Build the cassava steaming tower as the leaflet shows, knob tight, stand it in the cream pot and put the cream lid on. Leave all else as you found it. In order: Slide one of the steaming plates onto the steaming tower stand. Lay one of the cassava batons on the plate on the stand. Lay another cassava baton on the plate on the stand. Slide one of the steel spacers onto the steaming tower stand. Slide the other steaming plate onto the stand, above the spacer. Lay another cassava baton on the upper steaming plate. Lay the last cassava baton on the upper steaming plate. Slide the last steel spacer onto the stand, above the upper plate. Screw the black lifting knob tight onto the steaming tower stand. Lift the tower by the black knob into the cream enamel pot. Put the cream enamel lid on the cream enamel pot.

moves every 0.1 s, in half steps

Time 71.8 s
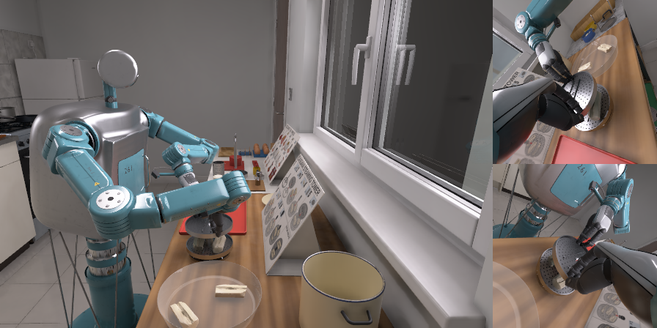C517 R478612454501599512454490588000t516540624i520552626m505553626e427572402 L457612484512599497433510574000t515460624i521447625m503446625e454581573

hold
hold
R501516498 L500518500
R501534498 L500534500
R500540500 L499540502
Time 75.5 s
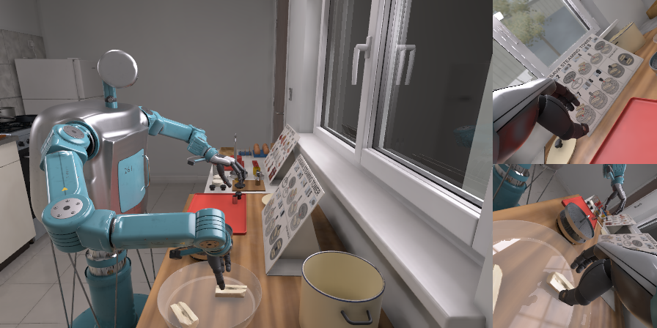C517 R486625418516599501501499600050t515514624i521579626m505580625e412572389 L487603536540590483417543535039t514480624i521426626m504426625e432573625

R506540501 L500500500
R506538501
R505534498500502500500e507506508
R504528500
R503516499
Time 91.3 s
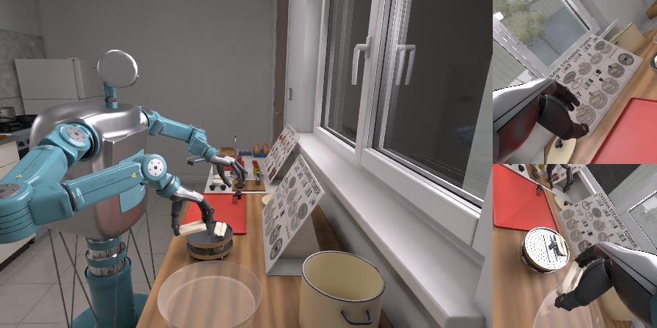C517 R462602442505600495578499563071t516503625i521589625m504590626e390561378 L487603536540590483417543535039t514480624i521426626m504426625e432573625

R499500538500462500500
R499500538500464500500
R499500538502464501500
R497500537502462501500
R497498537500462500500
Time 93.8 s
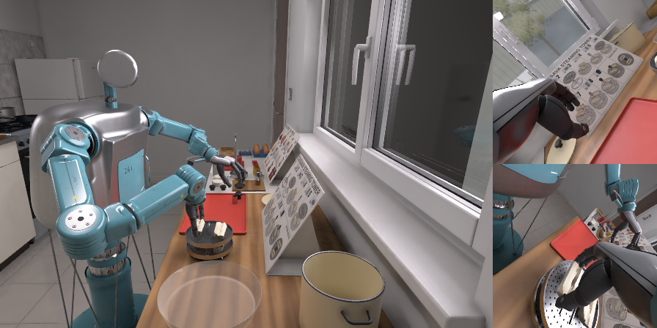C517 R460617470508600502496498600071t515503625i521589625m504590626e413580394 L487603536540590483417543535039t514480624i521426626m504426625e432573625

R500522500
R499518502501500498500
R500510500
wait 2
R500500500
Rt501512500i500491500m500496499 L501500503t501503500i500498500m500498500
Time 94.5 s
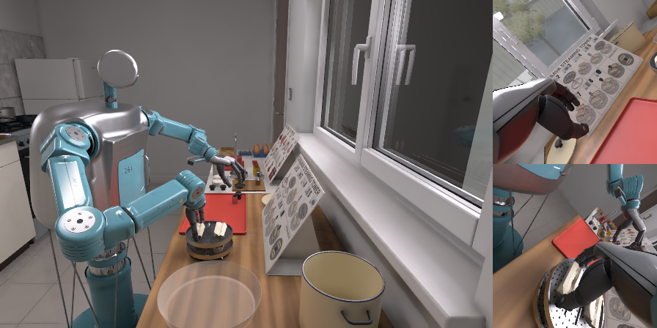C517 R460620471508600502496498600071t514503625i521589625m504590626e412581394 L487603536540590483417543535039t514480624i521426626m504426625e432573625

R500500500500502500500t500504500i500497500m500499500 L510502515504504500500i500497500
Rt500499500i500501500m500501500 L520508530510510503500m500498500
Rt500499500i500501500m500501500 L530514545515516506500
R500498500t500499500i500502500m500502500 L538516558521520507500
R500482500500498500500t500499500i500502500m500502500e508486498 L545516567523522508500e485450526
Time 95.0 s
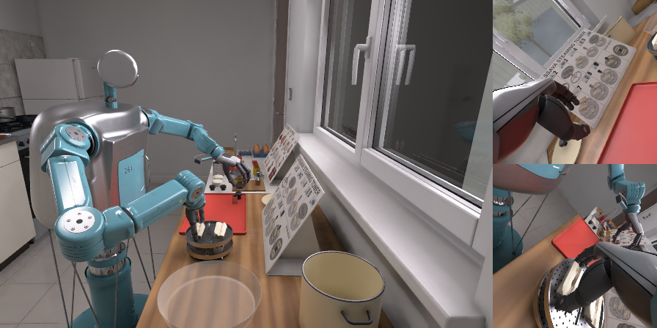C517 R460620471508600502497498600076t514500624i521591625m504592625e412581394 L492605543536592488419538545045t515483624i522423626m504423625e429567630

R500462500m500502500 L547518568523522508500e491452520
R500444500 L546518570523522508500
R500436500i500503500m500502500 L546518570523522508500
R500440500m500501500 L546518570523522508500
R500454500i500502500 L546518570523522508500
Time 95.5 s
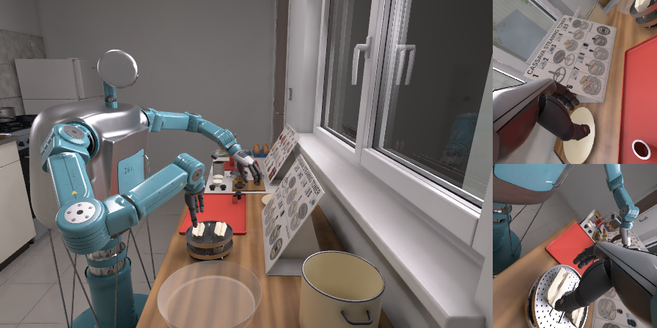C517 R460606471509600502496498600080t514499624i521595625m504595625e415575393 L505611564527596503430518569045t515483624i522423626m504423625e428557633

R500474500t501500500 L543518566523522508500
L540516559521522507500
L532512546517518507500
Rt500499500 L522508531511512504500
L510504515506506501500
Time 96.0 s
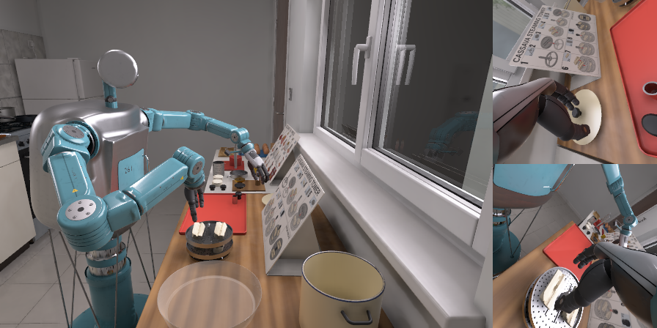C517 R460603471508600502496498600080t515499624i521595625m504595625e416574393 L514614578523596514442502581045t515483624i522423626m504423625e432555630

L503502506
hold
hold
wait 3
L499500502
hold
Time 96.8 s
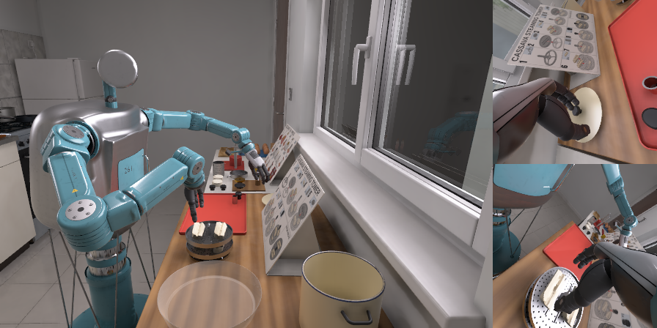C517 R460603471508600502496498600081t515498624i521595625m504595625e416574393 L515615579523596515442501582045t515483624i522423626m504423625e432555630

hold
L500500500502500501500
hold
B500497502
B499489509
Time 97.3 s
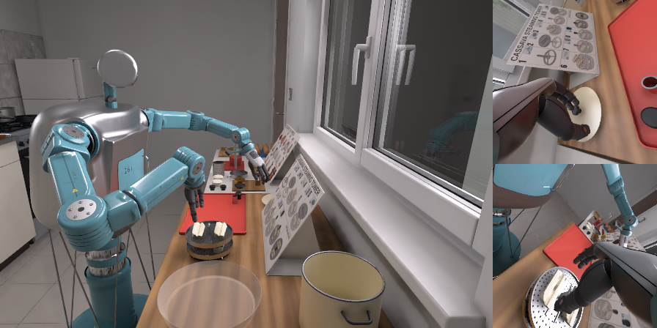C517 R460603471508600502496498600081t515498624i521595625m504595625e416574393 L515615579522596516442500581045t515483624i522423626m504423625e432555630

B499476519
R499500497 B499463528
B499452536
B499445542
B499440546
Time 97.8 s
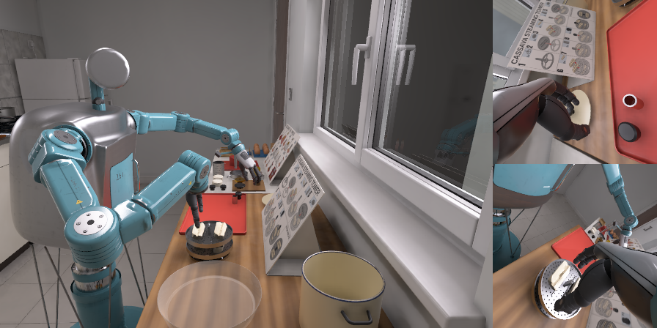C517 R463603460508600503483498598081t515498624i521595625m504595625e428574379 L503615575520596519432500573045t515483624i522423626m504423625e417555617

B499437548
B499438548
B499441546
B499447541
B499456534
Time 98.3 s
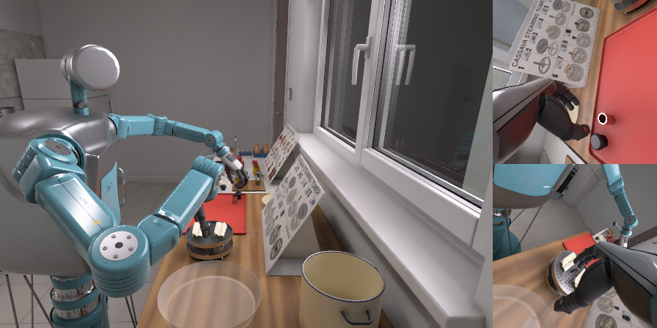C517 R468603446507600505466498594081t515498624i521595625m504595625e448574360 L488615566517596522420500561045t515483624i522423626m504423625e395555592

B500466526
B500478517
B500491507
L499502502
hold
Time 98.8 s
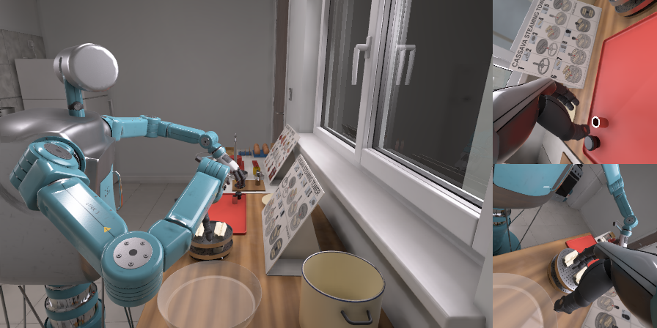C517 R470603443507600505462498593081t515498624i521595625m504595625e455574355 L485615564516596523418500557045t515483624i522423626m504423625e390555584

hold
hold
hold
hold
R506496501504508500500t500502500i500496500m500498500 L497516501t500498500i500503500m500502500
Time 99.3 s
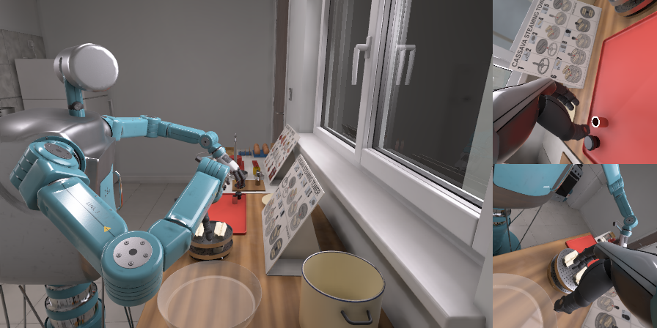C517 R470603443507600505463498593081t515498624i521595625m504595625e455574355 L485615564516596522418500557045t515483624i522423626m504423625e390555584

R513490501509516500500t500508500i500491500m500492500 L496530500500498500500t500497500i500502500m500501500
R521484500512524502500t500512500i500487500m500488500 L495534502t500490499i499506499m500503499
R526482503515530502500t500512500i500487500m500488500 L495528502t500499500i500501500m500501500
R529482502517532503500t500511500i500488500m500488500 L497518501t500493499i500506499m500504499
R529480502518534501500t500510500i500495500m500495500 L500510500t500503501i500499501m500501501
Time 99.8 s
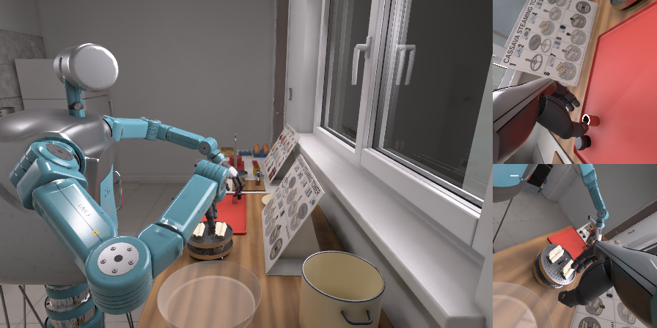C517 R476599444508598516487485598049t515514624i521577625m504578626e452574351 L484622564516596523417500556033t515476624i521429625m504427625e390558584

R529480502518534501500t500503500i500496500m500495500 L500504500i500499500
R528480504520534502500t500503500m500497500
R529480502519534504500t500499500i500499500m500499500
R527480501517534503500t500507499i500496500m500497499
R528480504518534501500t500501500i500499500m500499500
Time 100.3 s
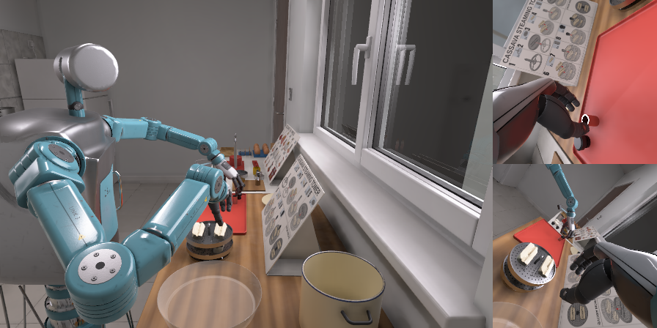C517 R484593445513595529518469593039t515519624i521573625m504574625e447574346 L484622564516596523417500556038t515479625i521427625m504427626e390558584

R526480503518534501500t500508499i500496499m500497499
R526480503518534501500t500499500i500501500m500501500
R526482503517532503500m500501500
R519486504513524501500
R512490502509516500500
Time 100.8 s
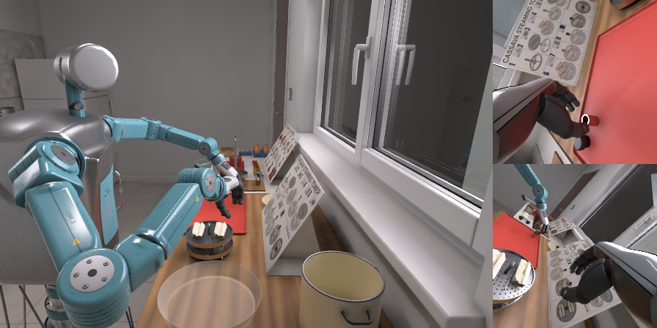C517 R490588446521590537542457580039t515520624i521574625m504575625e445576345 L484622564516596523417500556038t515479625i521427625m504427626e390558584

R506494501504508500500
hold
R502500501500502500500
hold
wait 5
L503500499
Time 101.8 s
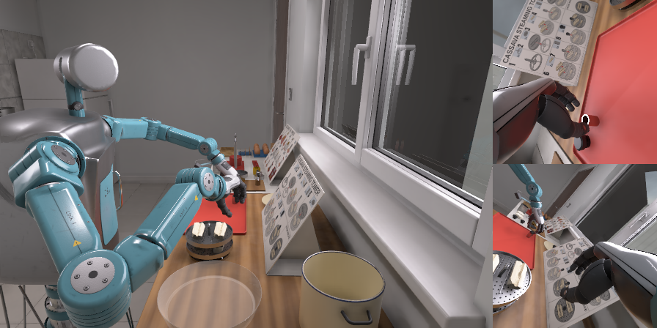C517 R491588447521590538544456578039t515519624i521574625m504575625e445576345 L484622564516596523417500556038t515479625i521427625m504427626e390558584

hold
hold
hold
L502514504
L506528506
